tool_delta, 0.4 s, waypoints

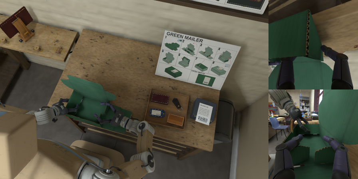R -202 1142 370, -90 1 44, 44 0 90, 59, tips 0 -38 146, 0 37 147. L -367 1174 423, 37 73 57, -84 0 55, 43, tips 0 30 146, 0 -29 147. Base. Camera 2073, 0 92 40, 100 0 0

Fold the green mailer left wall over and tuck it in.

R491496498500501502507t500498500i500505500 L502501503497501500497t500497500i500501500 B500500500
